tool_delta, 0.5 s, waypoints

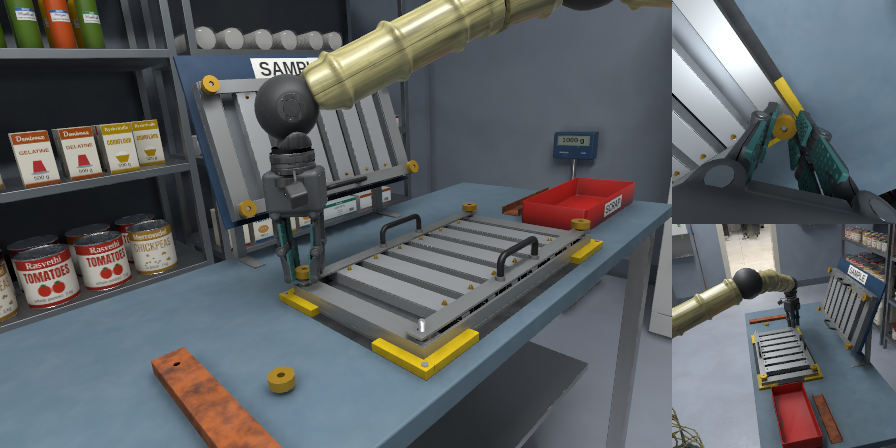R -68 237 588, -1 100 0, -99 -1 17, 25. Base. Camera 295, -2 29 96, 100 8 0

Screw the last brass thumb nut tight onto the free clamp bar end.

R500500499500500500515 B500500500
